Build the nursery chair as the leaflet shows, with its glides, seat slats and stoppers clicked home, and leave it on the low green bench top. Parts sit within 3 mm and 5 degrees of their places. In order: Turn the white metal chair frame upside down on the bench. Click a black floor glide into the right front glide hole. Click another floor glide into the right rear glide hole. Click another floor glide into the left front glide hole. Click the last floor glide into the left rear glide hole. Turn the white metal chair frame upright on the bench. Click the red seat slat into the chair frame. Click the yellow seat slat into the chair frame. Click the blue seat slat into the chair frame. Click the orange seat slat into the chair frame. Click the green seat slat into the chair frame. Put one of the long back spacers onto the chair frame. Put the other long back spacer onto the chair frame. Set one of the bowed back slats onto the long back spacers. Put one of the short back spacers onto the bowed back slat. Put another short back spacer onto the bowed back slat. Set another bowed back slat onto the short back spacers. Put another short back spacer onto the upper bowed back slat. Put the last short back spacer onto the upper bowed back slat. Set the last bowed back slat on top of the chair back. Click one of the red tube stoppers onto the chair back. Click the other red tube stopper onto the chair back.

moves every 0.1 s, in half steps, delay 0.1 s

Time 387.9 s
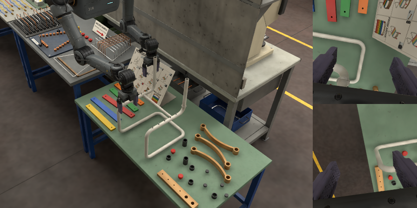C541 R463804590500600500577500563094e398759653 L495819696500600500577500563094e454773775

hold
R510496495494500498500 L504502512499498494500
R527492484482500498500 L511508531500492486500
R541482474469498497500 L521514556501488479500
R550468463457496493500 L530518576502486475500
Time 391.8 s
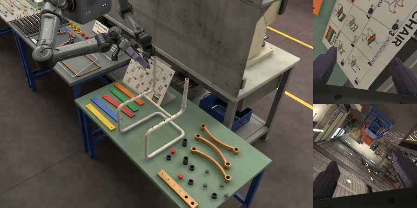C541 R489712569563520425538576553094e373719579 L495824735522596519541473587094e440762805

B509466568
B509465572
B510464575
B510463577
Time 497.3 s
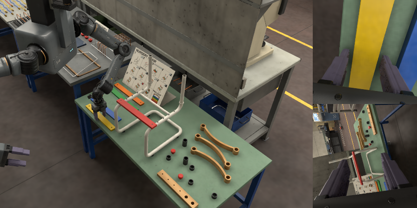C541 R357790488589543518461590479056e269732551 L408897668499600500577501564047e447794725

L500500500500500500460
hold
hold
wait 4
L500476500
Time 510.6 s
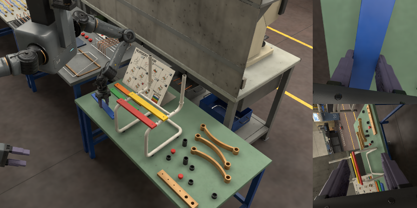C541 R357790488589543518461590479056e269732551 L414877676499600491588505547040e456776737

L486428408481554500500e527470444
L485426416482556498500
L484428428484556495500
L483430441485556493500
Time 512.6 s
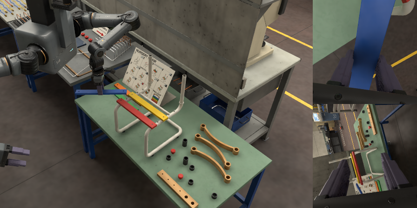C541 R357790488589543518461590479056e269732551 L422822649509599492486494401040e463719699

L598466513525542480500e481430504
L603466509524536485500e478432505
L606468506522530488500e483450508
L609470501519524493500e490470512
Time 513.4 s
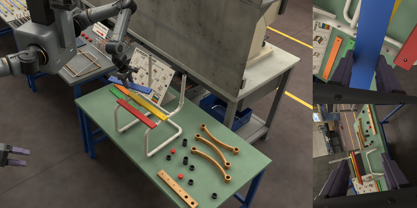C541 R357789488589543518461590479056e269732551 L468809650523596514445525420040e458704703

L612498482500514512500e511526498
L608512479497512515500
L602524475492512516500
L586542470489512517500e513560475
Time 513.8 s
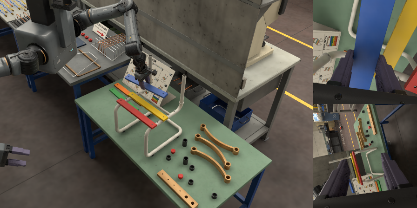C541 R357790488589543518461590479056e269732551 L493811646514598512435518426040e461711700

L566554471486512517500e515574474
L543554473487510516500
L525540480488506511500
L510522488
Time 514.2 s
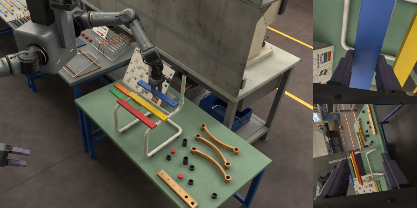C541 R357789488589543518461590479056e269732551 L506821641501600502428502431040e463724694

L504508498499502502500
hold
L498500499
hold
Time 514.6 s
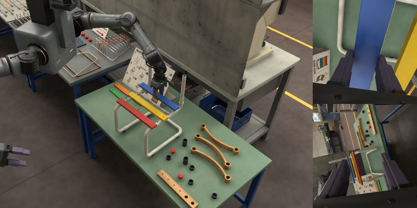C541 R357789488589543518461590479056e269732551 L507823640500600500427500432040e463725694

hold
L500508500
L499518502498498499500
L497522501
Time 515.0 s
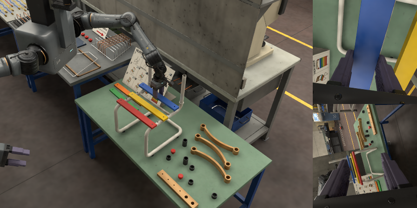C541 R357789488589543518461590479056e269732551 L507824640500600500427500432040e463727694

L500520500
L500520500
L500520500
L500520500
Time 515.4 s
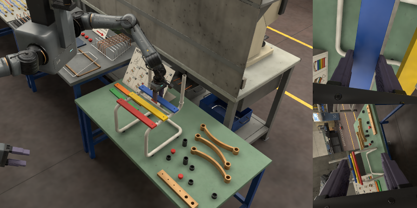C541 R357789488589543518461590479056e269732551 L507829640500600500427500431040e463729693

L497520501
L497514501
hold
hold
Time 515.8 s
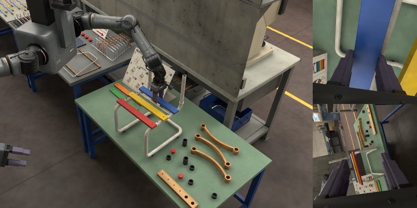C541 R357790488589543518461590479056e269732551 L507830640500600500427500431040e463730694

L498504499
L498494499
hold
L500492500
hold
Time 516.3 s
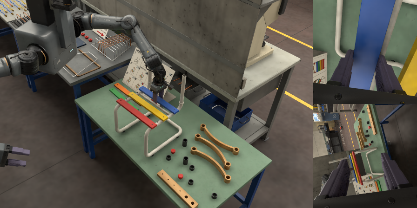C541 R357789488589543518461590479056e269732551 L507830640500600500427500431040e463730694

hold
L500494500502500501515
hold
hold
L500494500500500500500
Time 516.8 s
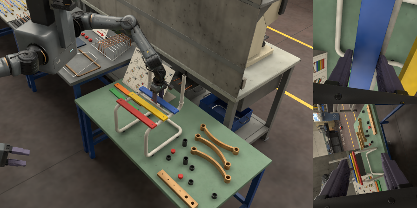C541 R357789488589543518461590479056e269732551 L507830640500600500428500431055e463730693

hold
hold
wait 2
L498476499
L492450497498498503500
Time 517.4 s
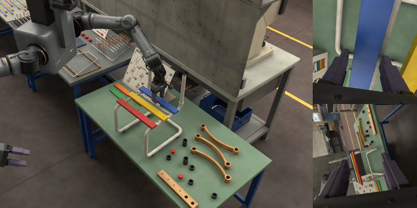C541 R357790488589543518461590479056e269732551 L507829640500600500427500431055e463728694

L471430486492486512500
L444424476487474520500
L419424474483466527500
L401430479482464531500
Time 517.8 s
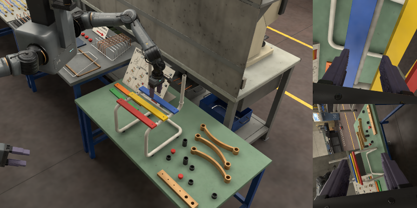C541 R357789488589543518461590479056e269732551 L498813636490599492438488422055e464721703

L392446495482464531500
L387462513483468530500
L388486533485474524500
L396504547489480517500
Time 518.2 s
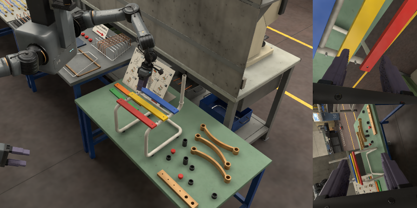C541 R357789488589543518461590479056e269732551 L477803636475594477462468413055e466723720

L410522559492488512500
L423536565495494508500
L434550574
L441560584502502501500
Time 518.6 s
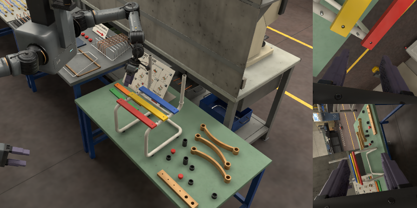C541 R357789488589543518461590479056e269732551 L456808650470590467474460412055e462734747

L451566587502506497500
L462572589503508495500e469522566
L471576589507510493500
L480578590506512490500
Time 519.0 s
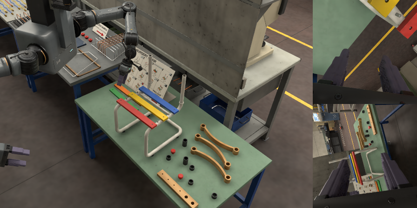C541 R357789488589543518461590479056e269732551 L446824669471591471469462413055e455739761

L487582591506514490500
L492582590508516488500
L500582588509516487500
L506584587509516487500
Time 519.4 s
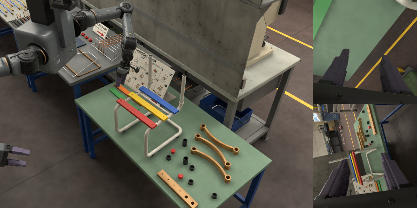C541 R357790488589543518461590479056e269732551 L443842689477595479456470415055e448745771

L510584587509518487500
L515584588510518485500e479516522
L520584587511518483500e486510515
L524584584511520483500e488514511
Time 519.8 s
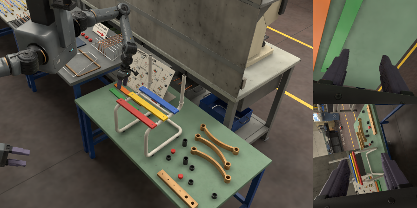C541 R357790488589543518461590479056e269732551 L446861709485598488443481420055e444749776

L530584583510520485500e482528512
L531582582510520485500
L527578572508518484500
L524572556506514487500
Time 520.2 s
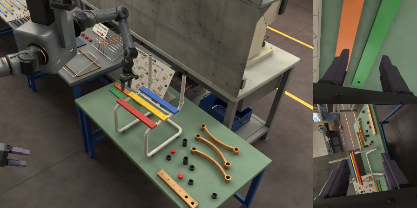C541 R357790488589543518461590479056e269732551 L452879727495600497429494429055e441755777

L514562530504508493500
L505548508
L501528498
L500508500
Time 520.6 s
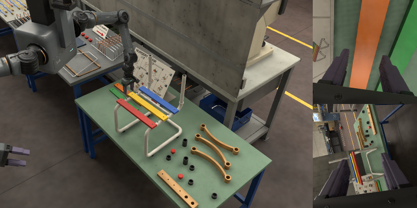C541 R357789488589543518461590479056e269732551 L455892733499600500426499433055e443760773

hold
hold
L501510498501500498500
L501520498499500497460
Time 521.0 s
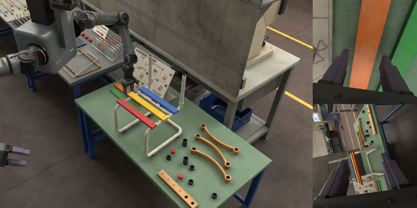C541 R357790488589543518461590479056e269732551 L455893733499600500426500433055e443761773

L501516498501500498460
L500506500500500500460
L500500500500500500460
L499500502500500500460
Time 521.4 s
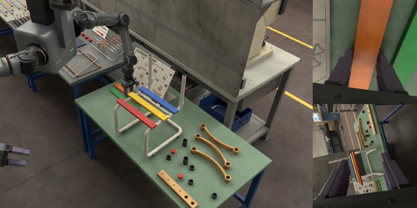C541 R357789488589543518461590479056e269732551 L455895733500600500426500433040e443762772

hold
hold
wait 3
L500476500
L499450497499500502500
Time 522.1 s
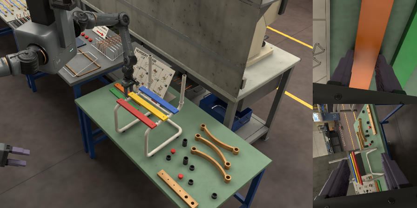C541 R357789488589543518461590479056e269732551 L455895733500600500426500433040e443761773

L493428488494498506500
L483414475489496514500
L472406458483496522500
L465400447478496526500
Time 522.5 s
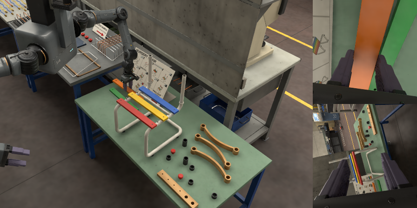C541 R357790488589543518461590479056e269732551 L453880730495600496427494432040e439754779

L462398440477494528500
L462400437477494528500
L464402434478496526500
L468402432479496525500
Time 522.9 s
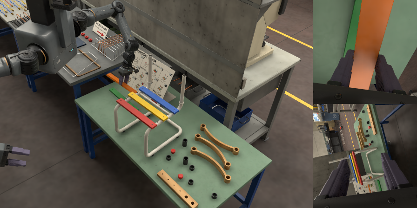C541 R357790488589543518461590479056e269732551 L444856716475594477434466433040e433747785

L470404428480496523500
L471404427482496524500
L473406423483496522500
L477408421484496518500
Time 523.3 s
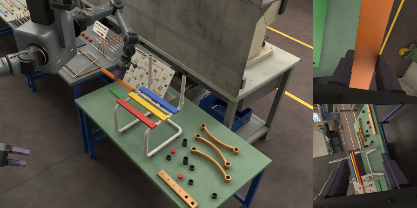C541 R357790488589543518461590479056e269732551 L437834700460584463444446437040e434744785

L479412418486496517500e522482481
L483414415487498516500
L490418413489498514500
L492422409491498511500
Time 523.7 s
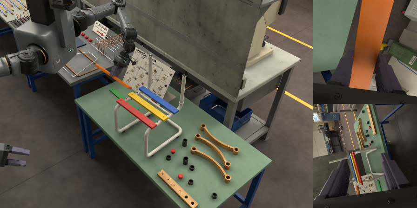C541 R357789488589543518461590479056e269732551 L433815682452575454453434441040e441741779

L497430405493498507500
L505436403495498504500
L513444402
L522454400502500497500e561476413
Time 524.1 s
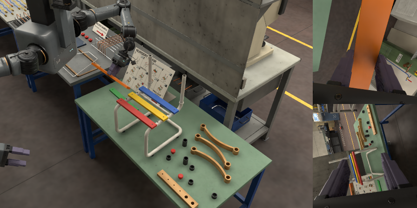C541 R357790488589543518461590479056e269732551 L433801663449571451457430443040e449739770

L533468397508502491500e562468392
L546482399511502486500e554468380
L557500404516504479500e545462372
L569518411522504474500e532458361
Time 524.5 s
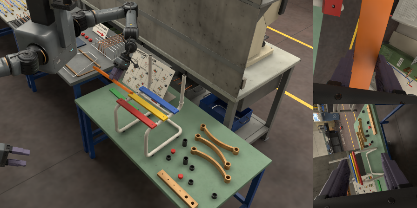C541 R357789488589543518461590479056e269732551 L441794638454577457451437440040e464731739

L579538425524504470500e516458360
L588552438526506467500
L592562452528506463500
L595568464531506463500
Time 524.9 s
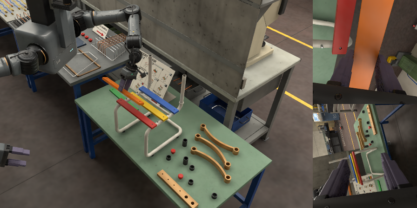C541 R357790488589543518461590479056e269732551 L459803622471592475437462433040e465724708

L592570476529506466500
L585566486526504467500
L566552493520504472500
L545536496514504483500
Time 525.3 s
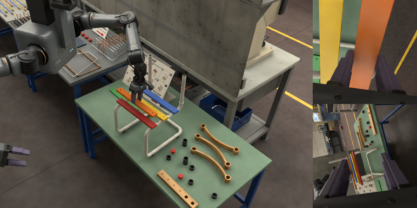C541 R357789488589543518461590479056e269732551 L477817616494600496429493430040e459725685

L525520502506502490500
hold
hold
hold
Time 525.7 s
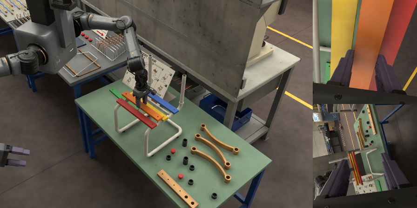C541 R357790488589543518461590479056e269732551 L482821616501600500427501431040e458726682

L501512498
L503522499501500503500
L500522500
L500516500
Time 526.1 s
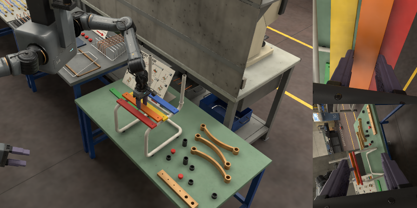C541 R357790488589543518461590479056e269732551 L482824616500600500427500431040e458728681

L502514501
L502512501
L500506500
hold
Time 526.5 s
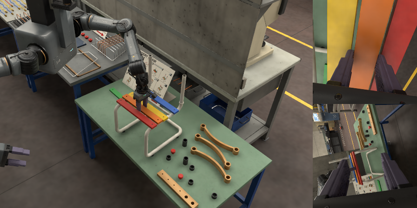C541 R357790488589543518461590479056e269732551 L482827616499600500427500431040e458730681

hold
hold
L502500501500500500514
L502500501500500500506
L500500500
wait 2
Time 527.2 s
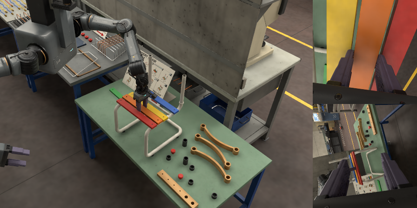C541 R357789488589543518461590479056e269732551 L482827616500600500427500431046e458730681

hold
L500496500
L500490500
L500490500500500500470
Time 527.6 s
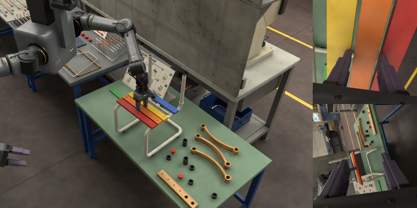C541 R357789488589543518461590479056e269732551 L482826616500600500427500431046e458729681

hold
hold
L500500500
L500504500
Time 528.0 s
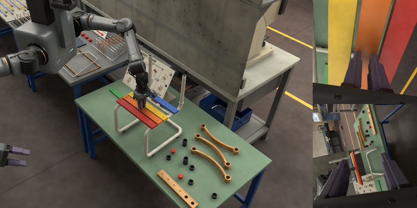C541 R357789488589543518461590479056e269732551 L482826616500600500427500431016e458729681

L500512500
L500518500
L500518500
L500516500
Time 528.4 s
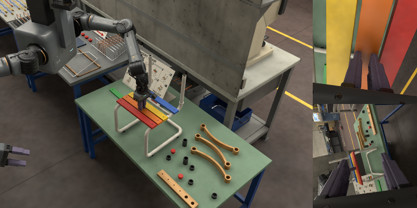C541 R357790488589543518461590479056e269732551 L482827616500600500427500431015e458730680

hold
hold
L499492502500500500539
L498468503499500502500
L484442514494494506500
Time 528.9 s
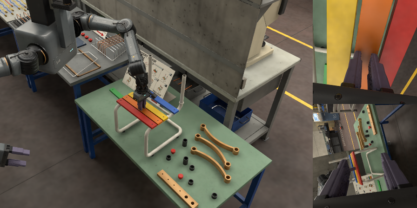C541 R357790488589543518461590479056e269732551 L482825616499600500427499431019e458728682

L466434531491486511500
L447442554486480515500e531472610
L431456570483478520500e530484638
L429472585483478520500
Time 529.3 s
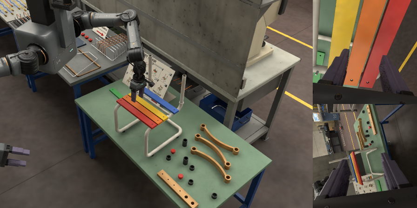C541 R357789488589543518461590479056e269732551 L471812627490599489438485423054e465722704

L432488592485480519500
L438506596487486516500
L446524599491492511500
L456540598
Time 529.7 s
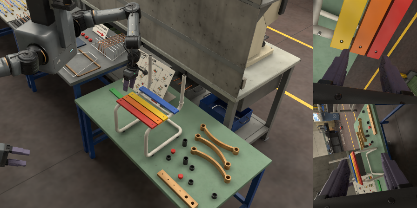C541 R357789488589543518461590479056e269732551 L458813648482596478449472419054e465728735

L463552595
L469564592500504500500
L475572591502506497500e474526566
L480578587505508496500
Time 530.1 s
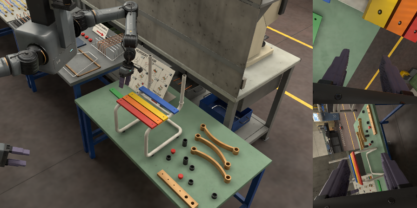C541 R357789488589543518461590479056e269732551 L451827668482596478448472420054e460735753

L485580583506510494500
L487584582507512493500
L487586580508512491500
L491590577508512491500
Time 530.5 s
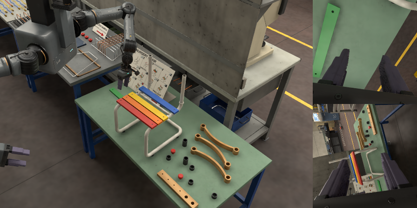C541 R357789488589543518461590479056e269732551 L448845687485598485440479423054e455742762

L493592574508514491500
L496594573509514489500
L497594572510514488500
L495594571510514488500e481544514
